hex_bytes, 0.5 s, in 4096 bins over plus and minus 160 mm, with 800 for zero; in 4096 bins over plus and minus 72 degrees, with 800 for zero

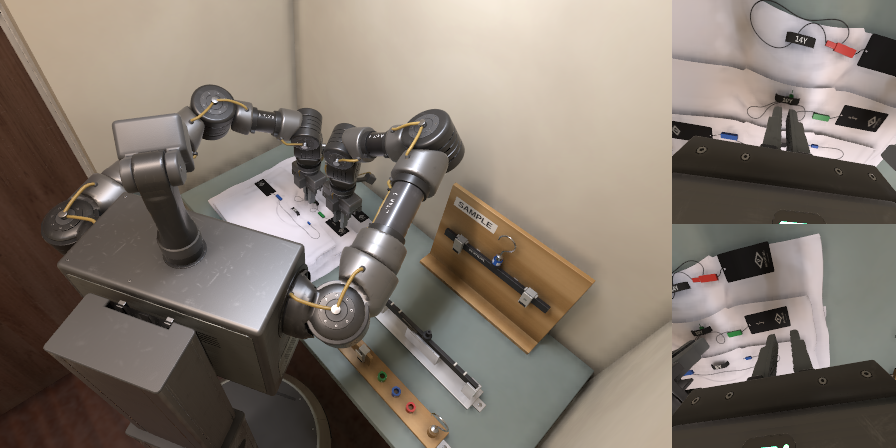R 42 928 788, 0 100 0, 65 0 -76, 19. L -51 960 904, 0 100 0, 64 0 -77, 8. Base. Camera 1005, 2 77 64, 100 -3 0

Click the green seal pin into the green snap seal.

931325930800800800D4393325D6FF803802A2ADF6800800800
